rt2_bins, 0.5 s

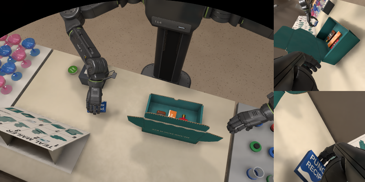R 588 -206 83, 9 -16 -98, 94 35 3, 51, tips 13 7 105, 18 70 105, 4 71 105, -11 67 103, -23 67 92. L 516 393 152, 32 0 -95, -26 96 -9, 62, tips 13 -3 104, 18 -77 105, 3 -77 105, -10 -77 102, -23 -78 91. Base. Camera 900 115 942, -45 -18 -87, -33 94 -2

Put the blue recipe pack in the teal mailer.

0 105 189 145 129 127 200 140 128 128 128 128 128 128 128 128 128 129 127 127 128 128 128 128 128 128 128 128 128 59 128 128 128 128 128 128 128 128 128 128 128 128 128 128 128 128 128 128
